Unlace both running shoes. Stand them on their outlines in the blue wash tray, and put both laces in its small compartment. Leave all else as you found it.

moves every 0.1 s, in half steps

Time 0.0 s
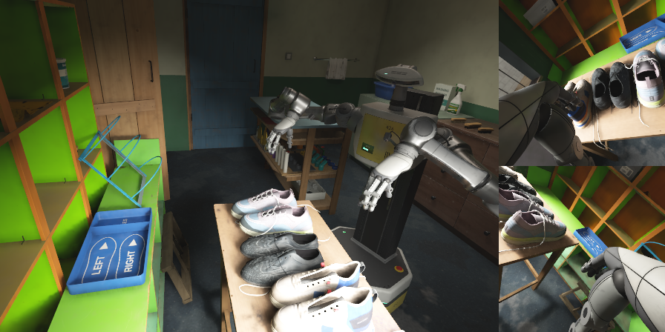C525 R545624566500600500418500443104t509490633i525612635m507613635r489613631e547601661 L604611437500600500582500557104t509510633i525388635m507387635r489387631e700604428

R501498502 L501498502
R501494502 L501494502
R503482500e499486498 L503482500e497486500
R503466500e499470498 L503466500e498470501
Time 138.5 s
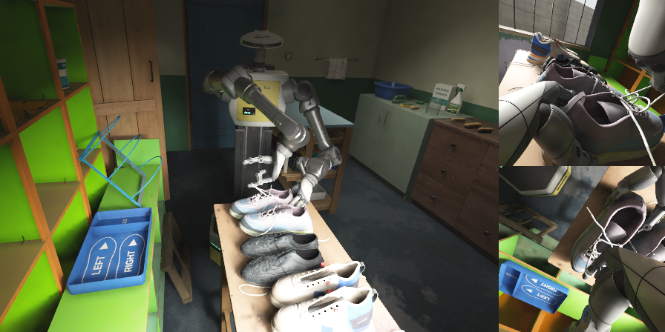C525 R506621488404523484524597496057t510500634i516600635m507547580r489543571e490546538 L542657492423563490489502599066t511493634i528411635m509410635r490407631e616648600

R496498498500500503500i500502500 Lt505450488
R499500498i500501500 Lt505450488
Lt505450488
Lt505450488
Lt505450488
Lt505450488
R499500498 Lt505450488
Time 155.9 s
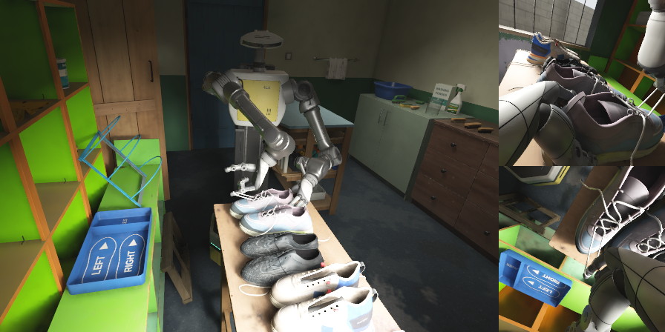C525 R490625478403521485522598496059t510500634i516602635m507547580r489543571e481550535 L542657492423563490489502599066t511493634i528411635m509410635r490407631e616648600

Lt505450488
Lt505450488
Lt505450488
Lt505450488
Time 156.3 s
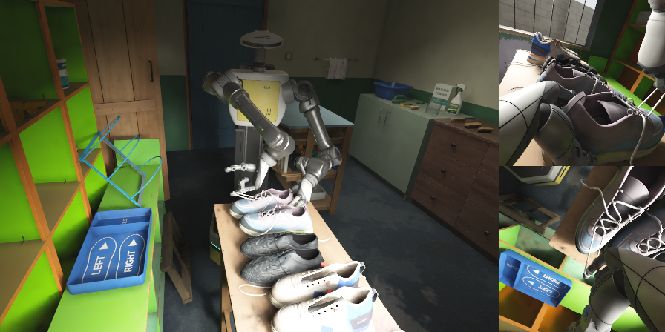C525 R490625478403521485522598496059t510500634i516602635m507547580r489543571e481550535 L542657492423563490489502599066t511493634i528411635m509410635r490407631e616648600

Ri500493501 Lt505450488
Lt505450488
Lt505450488
Lt505450488
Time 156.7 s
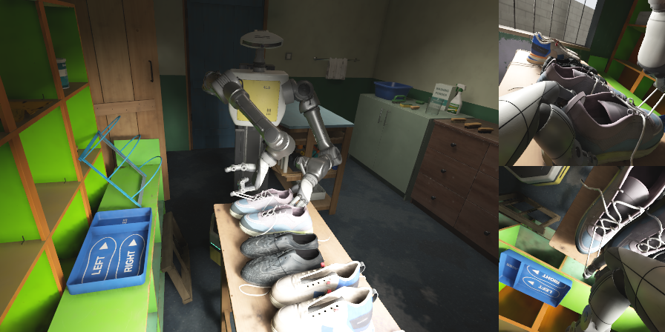C525 R490625478403521485522598496059t510500634i516602635m507547580r489543571e481550535 L542657492423563490489502599066t511493634i528411635m509410635r490407631e616648600

Lt505450488
Lt505450488
Lt505450488
Lt505450488
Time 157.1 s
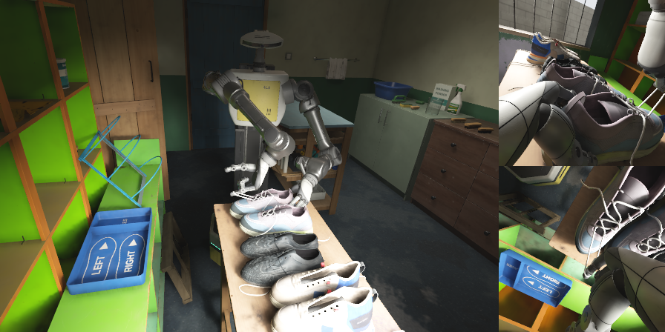C525 R490625478403521485522598496059t510500634i516602635m507547580r489543571e481550535 L542657492423563490489502599066t511493634i528411635m509410635r490407631e616648600

Lt505450488
Lt505450488
Lt505450488
Lt505450488
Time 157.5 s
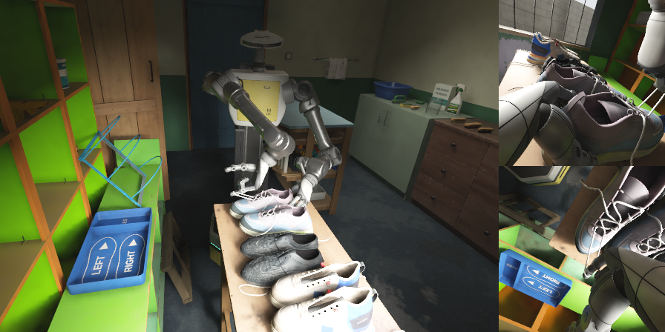C525 R490625478403521485522598496059t510500634i516602635m507547580r489543571e481550535 L542657492423563490489502599066t511493634i528411635m509410635r490407631e616648600

Lt505450488
Lt505450488
Lt505450488
Lt505450488
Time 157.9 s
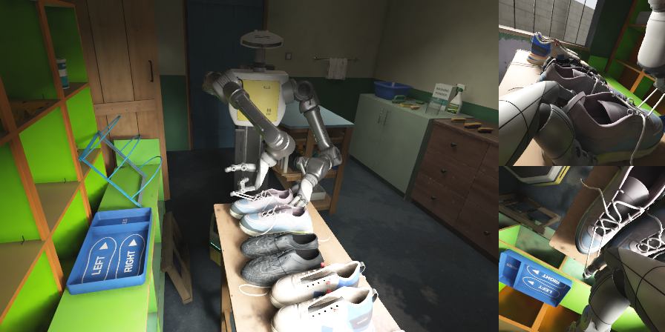C525 R490625478403521485522598496059t510500634i516602635m507547580r489543571e481550535 L542657492423563490489502599066t511493634i528411635m509410635r490407631e616648600

Lt505450488
Lt505450488
Lt505450488
Lt505450488
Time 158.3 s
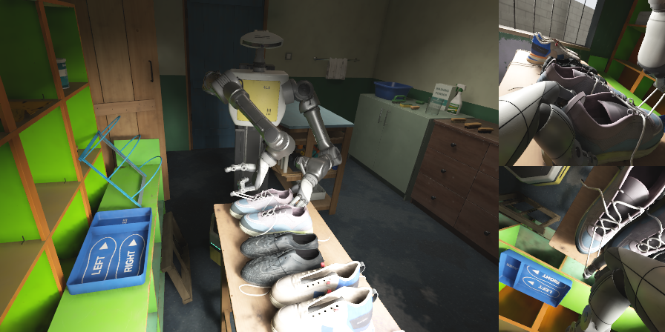C525 R490625478403521485522598496059t510500634i516602635m507547580r489543571e481550535 L542657492423563490489502599066t511493634i528411635m509410635r490407631e616648600

Lt505450488
Lt505450488
Lt505450488
Lt505450488
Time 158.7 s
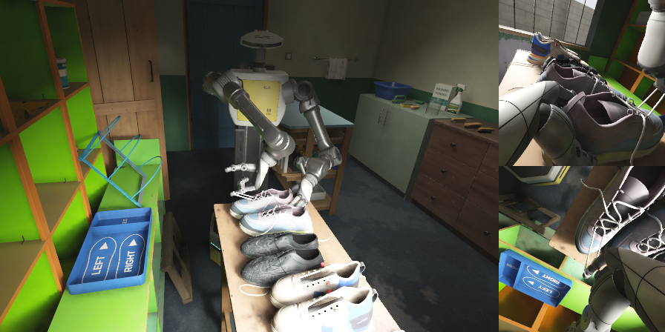C525 R490625478403521485522598496059t510500634i516602635m507547580r489543571e481550535 L542657492423563490489502599066t511493634i528411635m509410635r490407631e616648600

Lt505450488
Lt505450488
Lt505450488
Lt505450488
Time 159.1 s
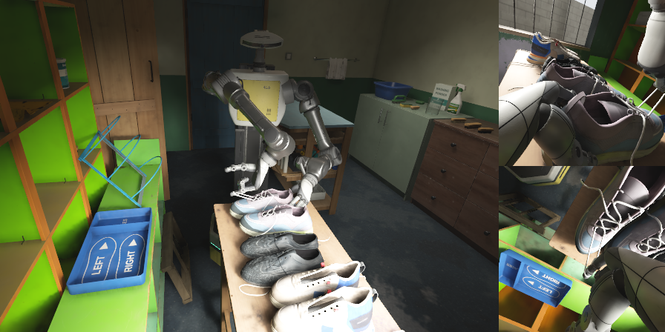C525 R490625478403521485522598496059t510500634i516602635m507547580r489543571e481550535 L542657492423563490489502599066t511493634i528411635m509410635r490407631e616648600

Ri500494500 Lt505450488
Lt505450488
Lt505450488
Lt505450488
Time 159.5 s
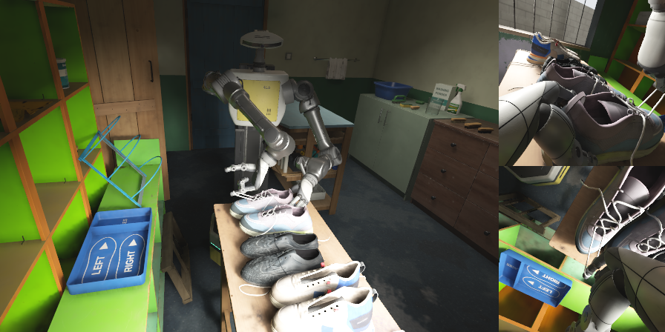C525 R490625478403521485522598496058t510500634i517601635m507547580r489543571e481550535 L542657492423563490489502599066t511493634i528411635m509410635r490407631e616648600

Ri500495501 Lt505450488
Lt505450488
Lt505450488
Ri499495501 Lt505450488
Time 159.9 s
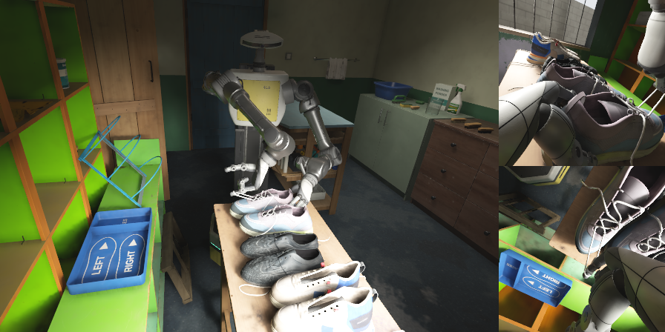C525 R490625478403521485522598496058t510500634i517601635m507547580r489543571e481550535 L542657492423563490489502599066t511493634i528411635m509410635r490407631e616648600

Lt505450488
Lt505450488
Lt505450488
Lt505450488
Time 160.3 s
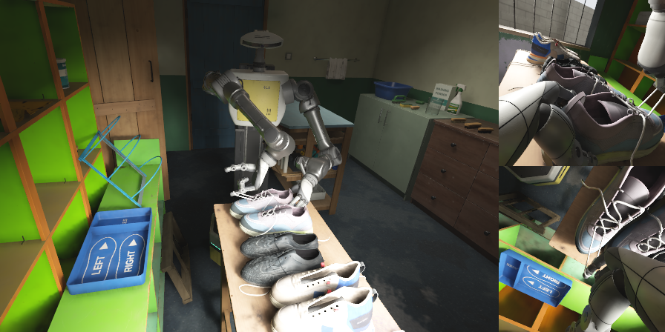C525 R490625478403521485522598496059t510500634i516602635m507547580r489543571e481550535 L542657492423563490489502599066t511493634i528411635m509410635r490407631e616648600

Lt505450488
Ri499494501 Lt505450488
Lt505450488
Lt505450488
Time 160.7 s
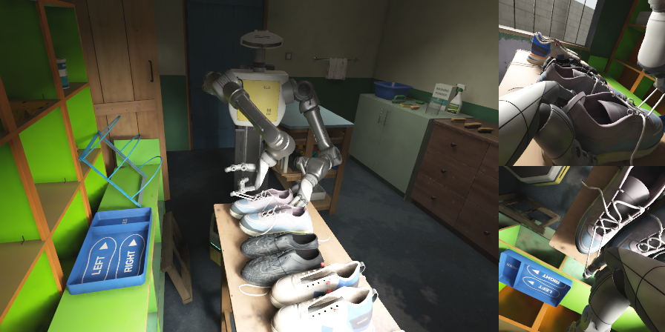C525 R490625478403521485522598496059t510500634i516602635m507547580r489543571e481550535 L542657492423563490489502599066t511493634i528411635m509410635r490407631e616648600

Lt505450488
Lt505450488
Lt505450488
Lt505450488
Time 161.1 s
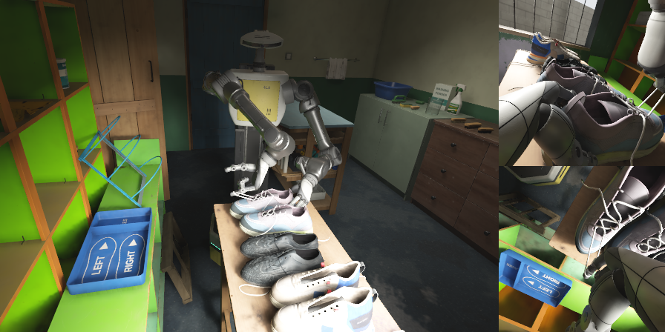C525 R490625478403521485522598496059t510500634i516602635m507547580r489543571e481550535 L542657492423563490489502599066t511493634i528411635m509410635r490407631e616648600

R496500498499502498500 Lt505450488
R493504501499504493500 Lt505450488
R487508503501504484500 Lt505450488
R481512505502508476500i500494501 Lt505450488
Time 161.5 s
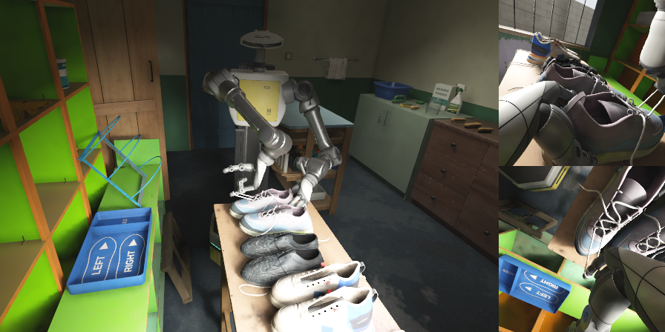C525 R489626479405528487529596496058t510500634i516601636m507547580r489543571e478549534 L542657492423563490489502599066t511493634i528411635m509410635r490407631e616648600

R478514507502510470500 Lt505450488
R476518511503510465500 Lt505450488
R476522511502508460500i500497501 Lt505450488
R477524513502504460500 Lt505450488
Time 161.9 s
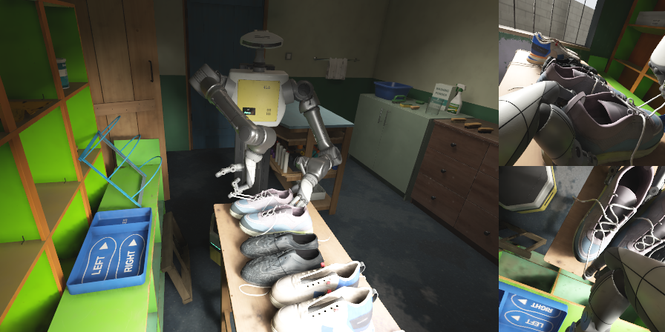C525 R485631482415552493552585496057t510500634i516598636m507547580r489543571e461545533 L542657492423563490489502599066t511493634i528411635m509410635r490407631e616648600

R480526510502500460500i500499500 Lt505450488
R485526509504496459500i500500499 Lt505450488
R486524508502492458500 Lt505450488
R488518507501492459500i500503500 Lt505450488
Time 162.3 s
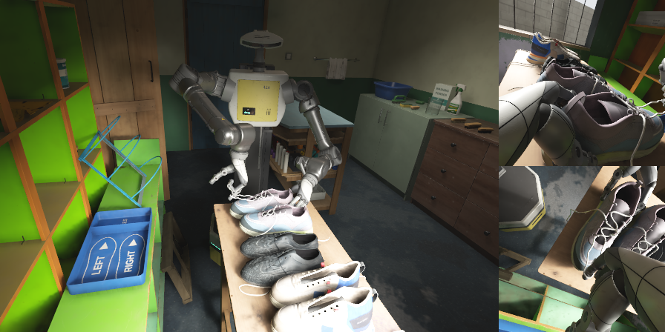C525 R482637484433573491574567500057t510500634i516598636m507547580r489543571e442546534 L542657492423563490489502599066t511493634i528411635m509410635r490407631e616648600

R492512506502494460500i500503500 Lt505450488
R495506504504494459500 Lt505450488
R498502501504494459500 Lt505450488
R498498501504494459500i500501500 Lt505450488
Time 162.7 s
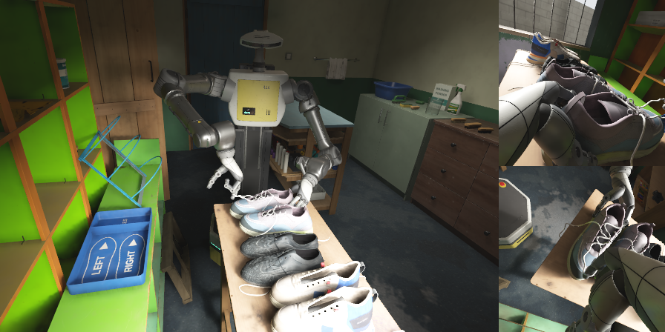C525 R481638485456589490590544504058t510500634i516601636m507547580r489543571e425551537 L542657492423563490489502599066t511493634i528411635m509410635r490407631e616648600

R500494500504492459500 Lt505450488
R496488498504492459500 Lt505450488
R496482495505492461500 Lt505450488
R502478496506494465500 Lt505450488
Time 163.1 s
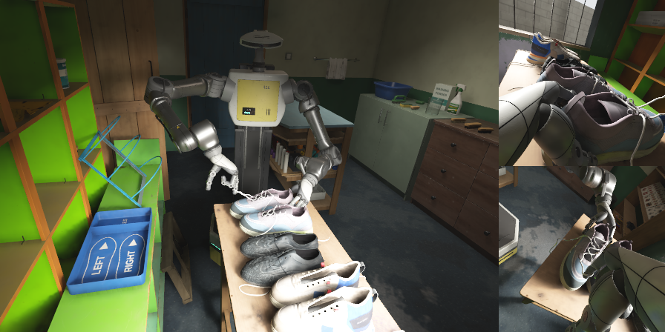C525 R481635484483598491598518511059t510500634i516602636m507547580r489543571e412560542 L542657492423564490489502599066t511493634i528411635m509410635r490407631e616648600

R517476499505494471500 Lt505450488
R541478504504496479500 Lt505450488
R559484507502498486500 Lt505450488
R571490510 Lt505450488
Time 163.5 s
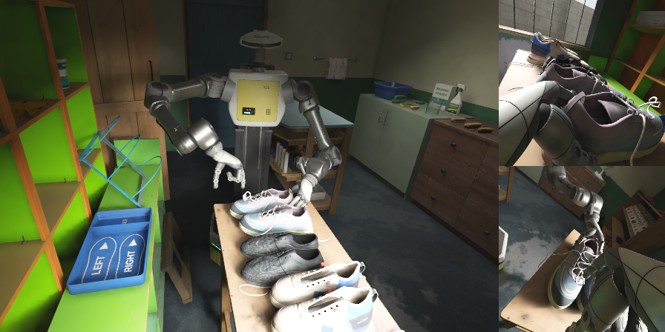C525 R490631485497600493599504513059t510500634i516602636m507547580r489543571e411564543 L542657492423563490489502599066t511493634i528411635m509410635r490407631e616648600

R573496512 Lt505450488
R567506511500500503500 Lt505450488
R560516509 Lt505450488
R552518508501502504500 Lt505450488
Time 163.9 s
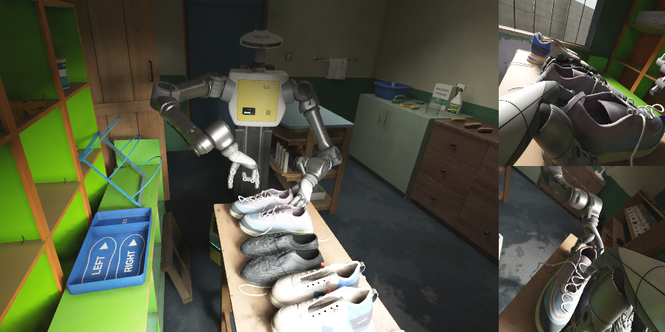C525 R503633488495600493599506514059t510500634i516602636m507547580r489543571e418564539 L542657492423563490489502599066t511493634i528411635m509410635r490407631e616648600

R539514505500502503500 Lt505450488
R522506503 Lt505450488
R506502501498500501500 Lt505450488
Lt505450488
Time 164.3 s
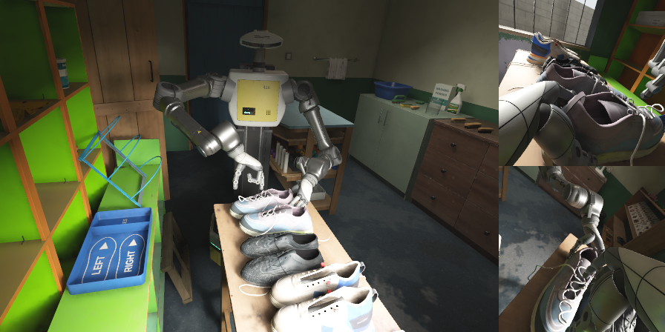C525 R507634489494600492599507513059t510500634i516602636m507547580r489543571e422564538 L542657492423563490489502599066t511493634i528411635m509410635r490407631e616648600

R502502499 Lt505450488
Lt505450488
Lt505450488
R504502499 Lt505450488
Lt505450488
Lt505450488
R504500499 Lt505450488
Lt505450488
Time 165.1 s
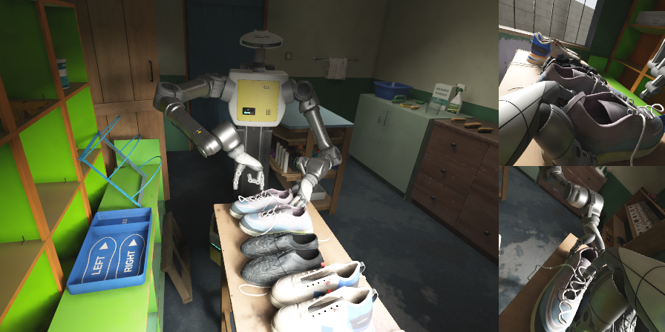C525 R507634489494600492599507513059t510500634i516602636m507547580r489543571e422564538 L542657492423563490489502599066t511493634i528411635m509410635r490407631e616648600

Lt505450488
R507512499 Lt505450488
R513524500501498502500 Lt505450488
R511532501 Lt505450488
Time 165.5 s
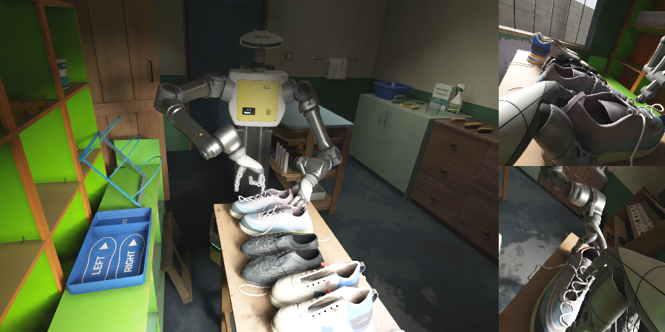C525 R508637489494600493599507514059t510500634i516602636m507547580r489543571e423565537 L542657492423563490489502599066t511493634i528411635m509410635r490407631e616648600

R508532501 Lt505450488
R503532500 Lt505450488
R502530499 Lt505450488
R502528499 Lt505450488
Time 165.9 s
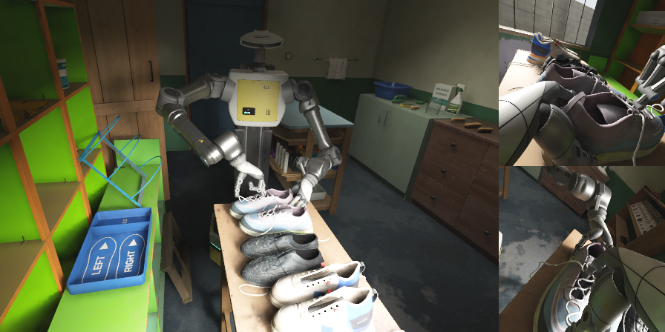C525 R508644489494600493599507514059t510500634i516602636m507547580r489543571e424569537 L542657492423563490489502599066t511493634i528411635m509410635r490407631e616648600

R502524499500500503500 Lt505450488
R503514500499500511500t500504500i501497500 Lt505450488
R503504500497502522500t500510501i501490501m500500497r500500498 Lt505450488
R507492502495502532500t501517501i502483502r500500497 Lt505450488
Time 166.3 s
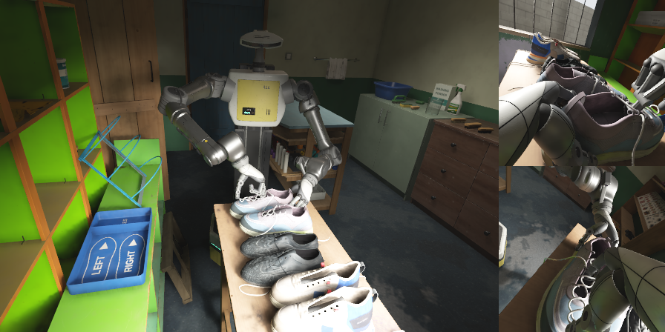C525 R508646489484598491598517512051t511506634i515599636m507547579r489544570e427567536 L542657492423563490489502599066t511493634i528411635m509410635r490407631e616648600

R507482502494502538500t500512500i502487501m500500496r500500497 Lt505450488
R507476502495502539500t500504499i502495500m500500497r500500497 Lt505450488
R510474503496502541500t499500499i501500499m500500497r500500497 Lt505450488
R511474501496500541500t499493499i500504499m500500504r500500502 Lt505450488
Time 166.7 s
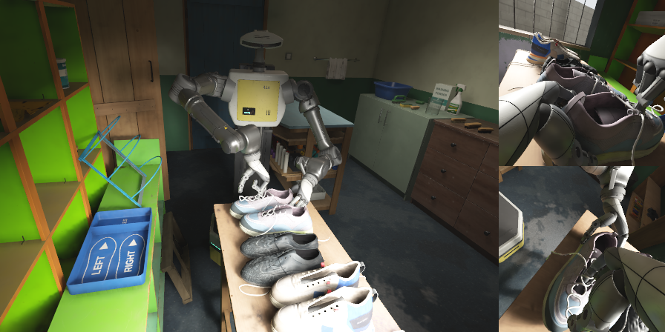C525 R508641489458590489590543509040t512513634i516591636m507548575r489544567e440555533 L542657492423563490489502599066t511493634i528411635m509410635r490407631e616648600

R514476502494502541500t498491500i500507499r500500504 Lt505450488
R514476502494502541500t498488500i500511499 Lt505450488
R516478501495502539500i501512499r500500502 Lt505450488
R513480500495502539500t499495500i501509500 Lt505450488
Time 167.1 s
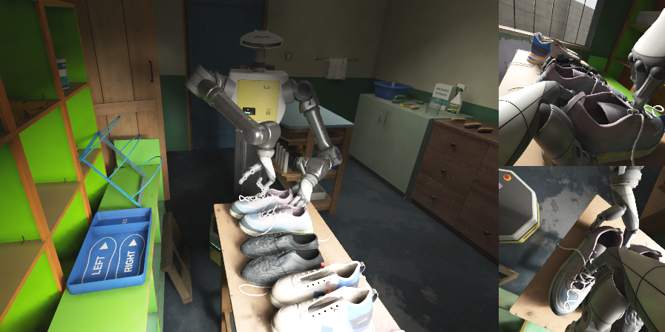C525 R509636489434574486574567506058t511502634i516604635m507547580r489543571e458547532 L542657492423563490489502599066t511493634i528411635m509410635r490407631e616648600

R510484500495502539500i501503500 Lt505450488
R506486501495502536500i500497501 Lt505450488
R506488501496502534500 Lt505450488
R503490500495502526500i500495501 Lt505450488
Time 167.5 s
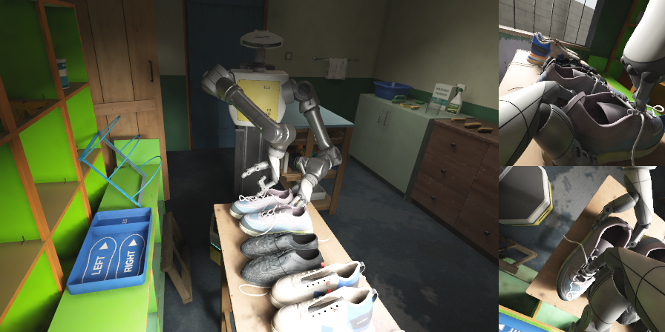C525 R510632489418555485556583502061t510500634i516607635m507547580r489543571e473545534 L542657492423563490489502599066t511493634i528411635m509410635r490407631e616648600

R502494499498500520500i500494501 Lt505450488
R499496498499500511500i500492501 Lt505450488
Lt505450488
Ri501491501 Lt505450488
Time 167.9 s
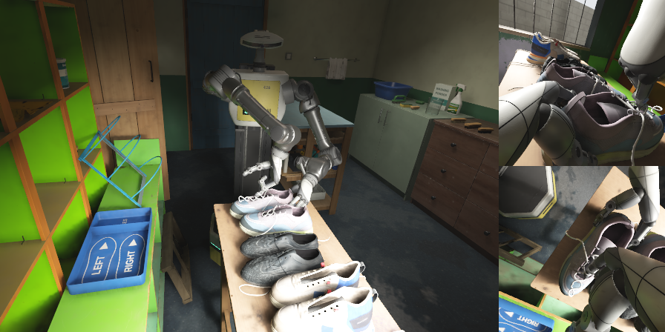C525 R510631489414550485550587501060t510500634i515605635m507547580r489543571e479545535 L542657492423563490489502599066t511493634i528411635m509410635r490407631e616648600

Lt505450488
Ri502491501 Lt505450488
Lt505450488
Lt505450488
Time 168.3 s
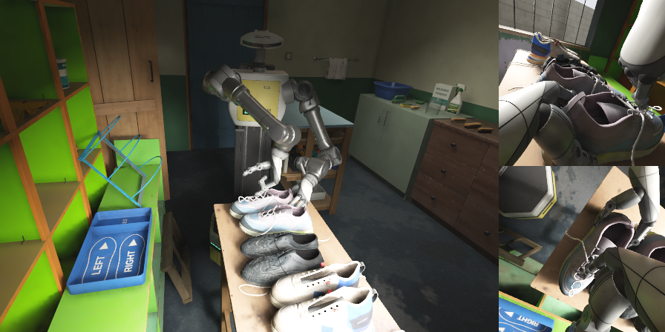C525 R510631489414550485550587501059t510500634i516603635m507547580r489543571e479545535 L542657492423563490489502599066t511493634i528411635m509410635r490407631e616648600

R500500500i501492502 Lt505450488
R503494500501500504500 L510528503504500499500t505450488
R507490502501500507500i501492502 L511520504502500503500t505450488
R510486503499500508500i502491502 L511512504502500506500t505450488
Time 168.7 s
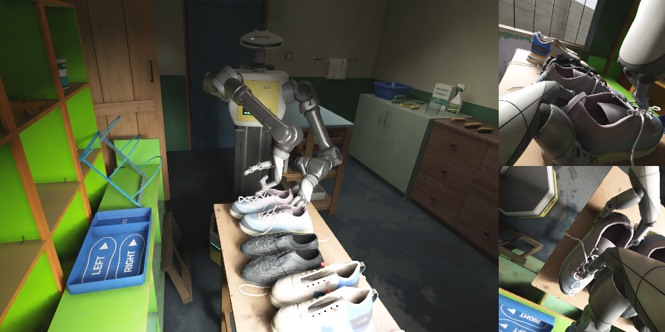C525 R511630489413547485547588501059t510500634i516603635m507547580r489543571e481546535 L542657492422562490489502599066t511493634i528411635m509410635r490407631e616648600

R510484503499500508500i502490502 L511504504503498508500t505450488
R510482503499500508500 L511496504502498509500t505450488
R509482505499500508500i501490501 L511490504501498507500t505449488
R508482507499500508500 L508486504501500507500t505449488
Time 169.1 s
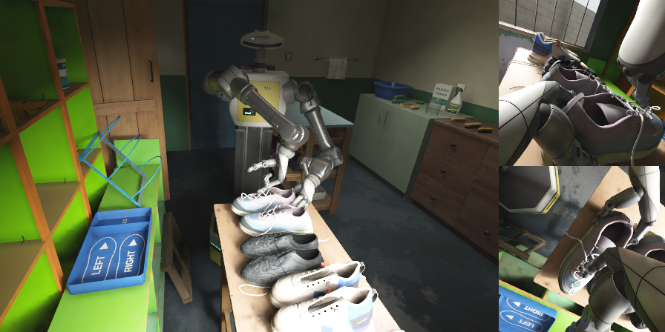C525 R514627489410541485542591500058t510500634i517602636m507547580r489543571e485545537 L543656492419558490489501599066t511494634i527412636m508411635r489408632e617648602

R505484506499500508500 L505482504502500509500t505449488
R499490506 L502486503501498507500t505449488
L501494502t505449488
Ri500494501 Lt505449488
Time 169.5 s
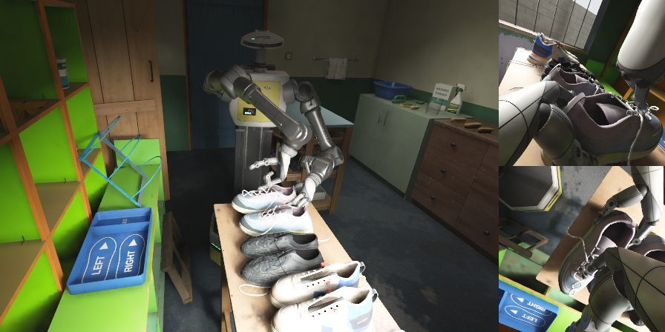C525 R514625490409539484539592499057t510500634i517599636m507547580r489543571e488545538 L544654493417555490489501599066t511494634i527412636m508411635r489408632e618648602

Ri500495501 Lt505449488
Ri500495500 Lt504449488
Ri500496500 Lt504449488
Lt504449488
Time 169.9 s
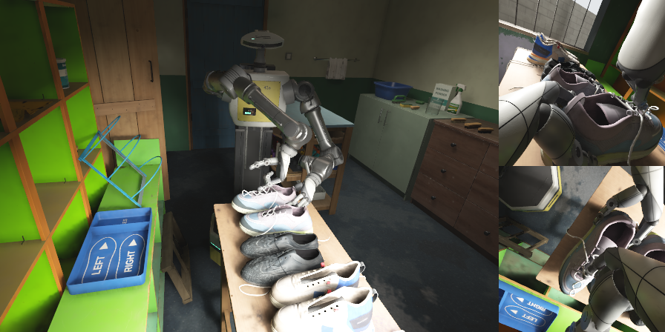C525 R514625490409539484539592499057t510500634i516600635m507547580r489543571e488545538 L544654492417555490489501599066t511494634i527412636m507411635r489408632e618647602

Lt504449488
Ri501497501 Lt504449488
R497496502501500504500 Lt504449488
R497496502500500510500i501497501 Lt504449488
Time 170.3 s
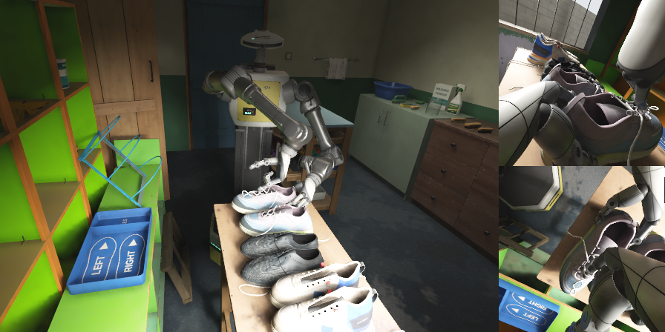C525 R514625490408537485537593499058t510500634i516602635m507547580r489543571e488545538 L544654492417555490489501599066t511494634i527412636m507411635r489408632e618648602

R498496504498500517500 Lt504449488m499518497
R496494505497500522500 Lt503449488
R495492504497500522500 Lt503449488
R491492502496500518500 Lt503449488
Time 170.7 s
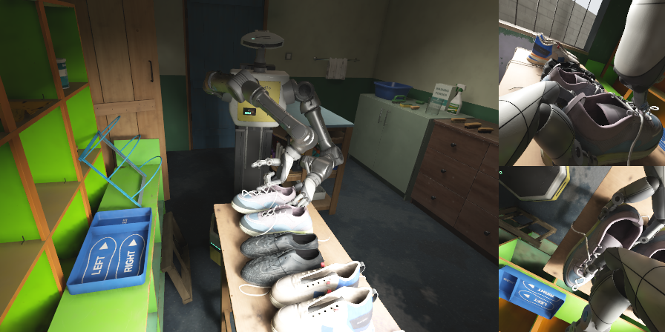C525 R514624490404524484524597498060t510500634i516605635m507547580r489543571e495549540 L543654492417555490489501599066t511494634i527412636m508411635r489408632e618648602

R486492501497500515500 Lt503449488
R484490502497502515500i501491501 Lt503449488
R484490502498502514500i501489502 Lt503449488
R500500503502498496500i501488502 L500498503500500500500t503449488i496530494
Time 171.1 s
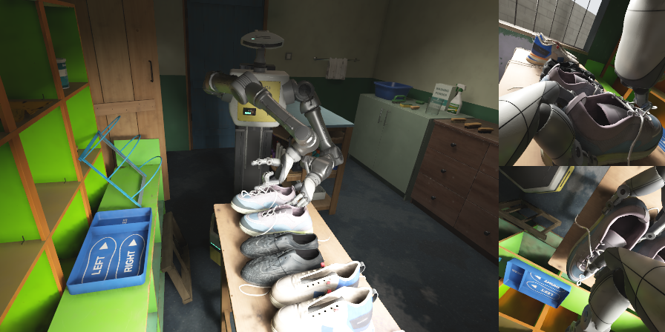C525 R513622490402516485517599496060t510500634i516606635m507547580r489543571e499551541 L543653492417555490489501599066t511494634i527412636m508411635r489408631e618648602

R502502503501498492500i501487502 Lt503449488
Ri501490501 Lt503449488
Lt502449488
Ri501496501 Lt502449488
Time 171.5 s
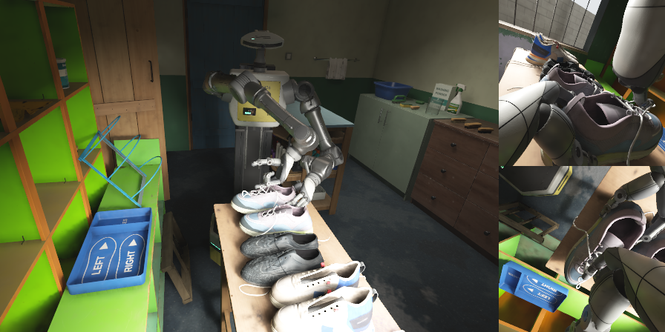C525 R514623490403520484520598496056t510500634i516598636m507547580r489543571e498550541 L543653493417555491489501599066t511494634i526412636m508411635r489408632e618647602

Lt502449488
Ri500497501 Lt502449488
Ri500497500 Lt502449488
Ri500498500 Lt502449488
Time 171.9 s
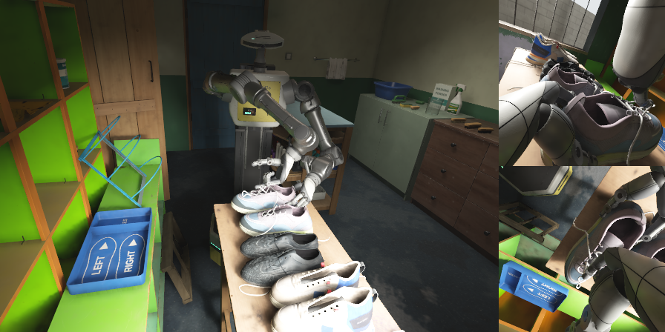C525 R514623490403519484520598496057t510500634i516599636m507547580r489543571e498550541 L543653493417555491489501599066t511494634i526412636m508411635r489408632e618647602

Lt502449488
Ri500498500 Lt501449488
R487494503500500503500i500498500 Lt501449488
R477488503i500498500 Lt501449487
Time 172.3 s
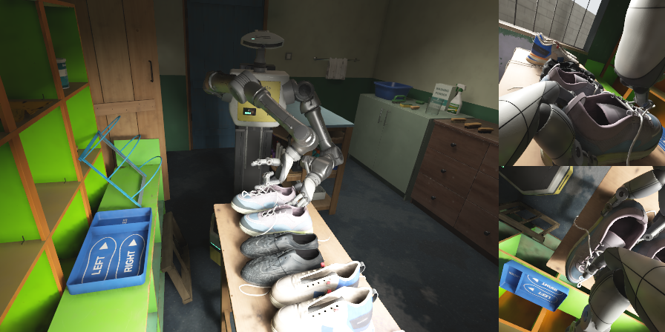C525 R513623490403519484519598496059t510500634i516603635m507547580r489543571e497549541 L543653493417555491489501599066t511494634i526412636m508411635r489408632e618647602

R470484503499502506500i501497501e479498493 Lt501449487
R465480504499502506500e474498490 Lt501449487i497530493
R458480505i502489503 Lt501449487
R454476506500502500500i502485503 Lt501449487
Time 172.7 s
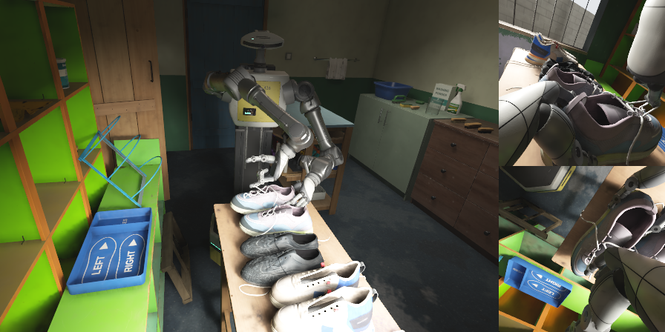C525 R507619490403517485518598496061t510500634i516608634m507547580r489543571e492546539 L543653493417555491490501599066t511494634i527412636m508411635r489408631e618648601

R453474508501500494500i501485503 Lt501449487
R453474511501500492500i501486502 Lt500449487
R456478509503500490500i501487502 Lt500449487
R461480508503500490500 Lt500449487
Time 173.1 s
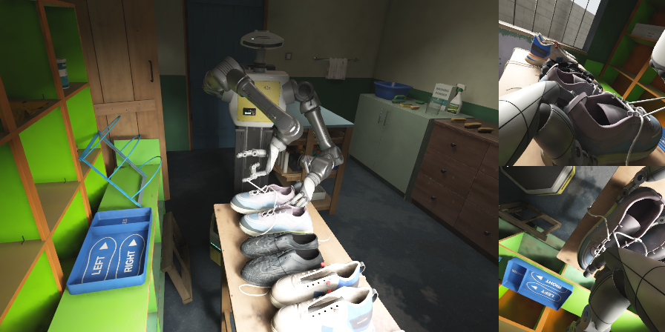C525 R499616492404525484525597497060t510500634i516605635m507548580r489543571e481538537 L542653493417555491490501599066t511494634i527412636m508411635r489408632e618648602

R472486507i502486502 Lt500449487
R481492505 Lt500449487
Ri501487502 Lt505449488i496531493m498519497r500506499
R494496502i501490501 Lt505449488
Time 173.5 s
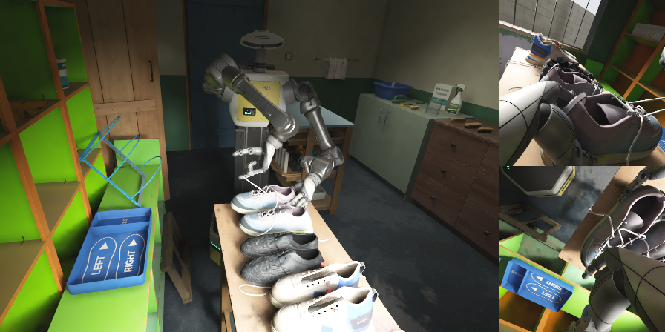C525 R497615492405526484527596497057t510500634i517598636m507547580r489543571e477535537 L543653493417555491490501599066t511494634i526412636m507411635r489408631e618648602

Lt505448488
Ri501494501 Lt505448487m499519496r500507500
Ri500496500 Lt505448487
Ri500498500 Lt505448487
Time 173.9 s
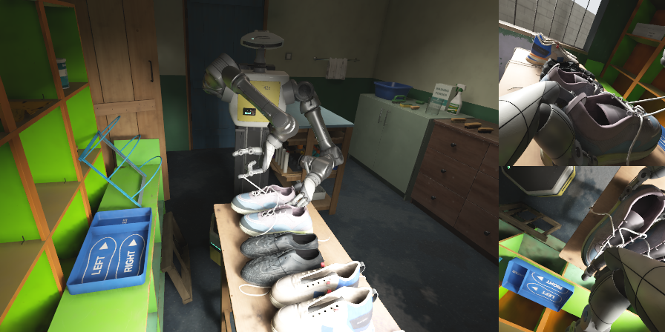C525 R497614492405526484527596497055t510500634i517596636m507547580r489543571e477535537 L543654493417555491489501599066t511494634i526412636m507412635r489409631e618648602

Ri500499500 Lt505448487
Ri500501500 Lt505448487
L498496501t505448487
Ri500501500 Lt505448487
Ri500501500 Lt505448487
Ri500502500 Lt505448487
Lt505448487
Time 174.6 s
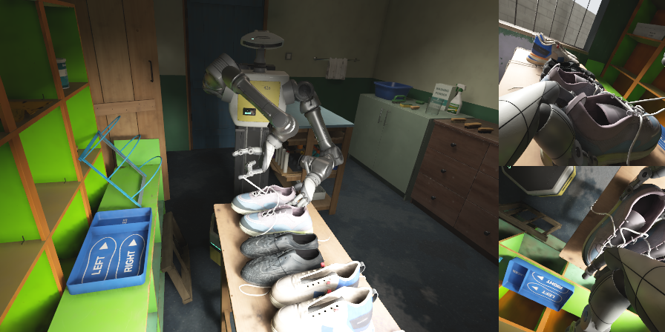C525 R497614492405526484526596497057t510500634i517600636m507547580r489543571e477535537 L543654492417555491489501599066t511494634i526412636m507412635r489409631e618648602

R494496505499500498500i500501500 Lt505448487
R489494506i500501500 Lt505448487
R486492505i500501499 Lt505448487
R485492504502500499500 Lt505448487
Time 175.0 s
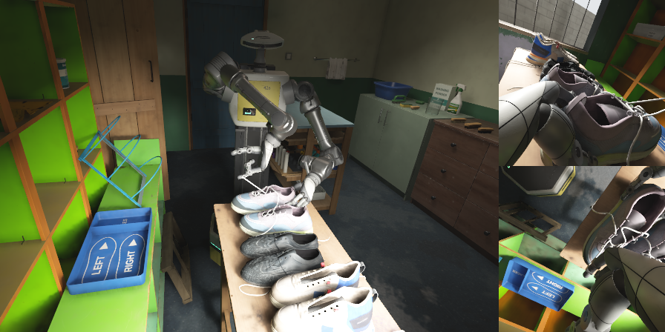C525 R495614492405526484527596497060t510500634i516604635m507547580r489543571e475533537 L543653493417555491489501599066t511494634i526412636m507412635r489409631e618648602

R485492504 Lt505448487
R485492504i500496501 Lt505448487
R485490504499500498500i500494502 Lt505448487
R485490504i501492502 Lt505448487
